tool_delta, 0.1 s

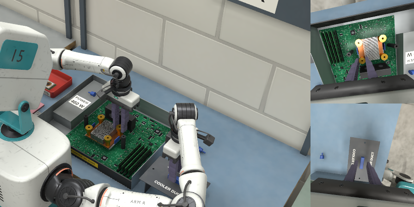R 149 1184 1007, 0 100 0, -56 0 -83, 35. L -41 1214 1239, 1 100 0, -81 1 58, 25. Base. Camera 1265, 5 66 75, 100 -7 0

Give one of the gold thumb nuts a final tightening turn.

R500500500500500500500 L500500500500500551475 B500500500
